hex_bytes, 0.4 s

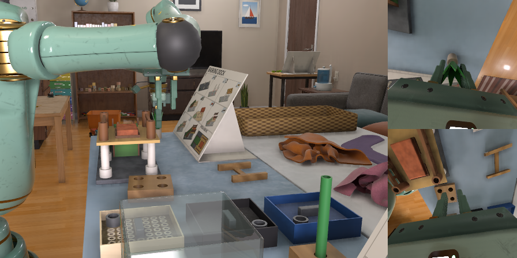R -69 157 1006, 0 100 0, 98 0 20, 24. L -132 303 1475, 0 100 0, -17 0 98, 34. Base. Camera 360, 0 21 98, 100 0 0

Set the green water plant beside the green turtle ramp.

800800800800800800C89801803617800800800C5F800800800
